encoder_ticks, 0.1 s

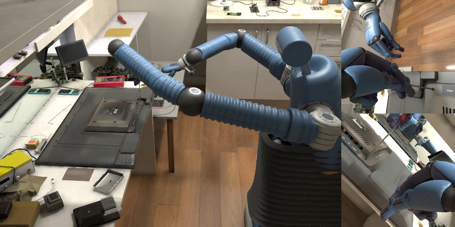R joints 120 64 -93 124 49 -61 64, 772 -268 87, 34 5 -94, 93 13 35, 4, tips 16 27 144, 15 57 142, 6 35 83, -9 31 70. L joints 120 3 -83 45 129 -95 -92, 903 -140 173, 14 -10 -98, 73 68 3, 0, tips 16 -53 142, 24 -37 140, 5 -46 143, -9 -36 58. Torso joints 117. Camera 533 1428 952, 10 -85 -52, -99 -10 -3
3408,2775,995,3454,2604,1357,2772,4,16,27,144,15,57,142,6,35,83,-9,31,70,3413,2079,1099,2561,3517,969,1006,0,16,-53,142,24,-37,140,5,-46,143,-9,-36,58,117

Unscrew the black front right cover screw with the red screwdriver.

3408,2776,995,3454,2604,1358,2772,5,15,26,144,15,57,142,6,35,83,-9,31,70,3411,2129,1098,2656,3495,1079,1162,0,19,-75,134,18,-27,134,5,-25,131,-9,-36,58,116
